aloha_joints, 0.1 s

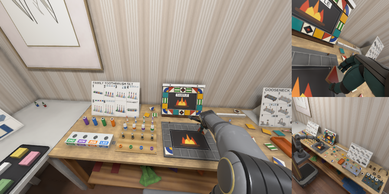R joints -7 0 -26 119 -33 31 52, 450 -169 101, 1 0 -100, 70 -72 1, 39, tips 13 12 105, 18 63 105, 3 64 105. Torso joints 364. Base. Camera 28 164 615, 83 6 -55, 7 -100 0
[-0.128, -0.007, -0.446, 2.077, -0.576, 0.545, 0.903, 0.48, 0.013, 0.012, 0.105, 0.018, 0.063, 0.105, 0.003, 0.064, 0.105, 0.364, 0.000, 0.000, 0.000]

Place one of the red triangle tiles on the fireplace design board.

[-0.226, 0.049, -0.346, 2.017, -0.733, 0.770, 1.355, 0.30, 0.014, 0.031, 0.101, 0.017, 0.049, 0.102, 0.003, 0.059, 0.104, 0.364, 0.000, 0.000, 0.000]
